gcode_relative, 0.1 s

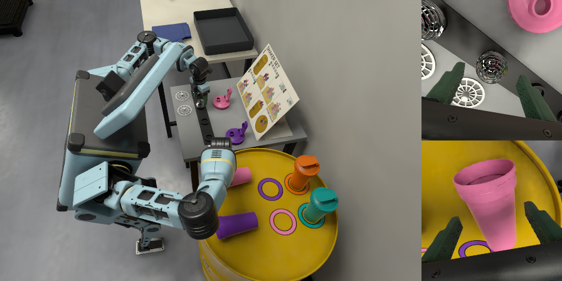R 479 -166 93, 14 1 -99, -6 100 0, 87. L 461 314 69, 1 -1 -100, 42 -91 1, 72. Base. Camera 289 -697 1078, 13 58 -80, 98 -21 1

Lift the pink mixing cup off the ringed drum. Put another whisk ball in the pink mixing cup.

T1 G91 G1 X1.4 Y0.1 Z-8.1
T2 G91 G1 X0.1 Y0.1 Z-5.5
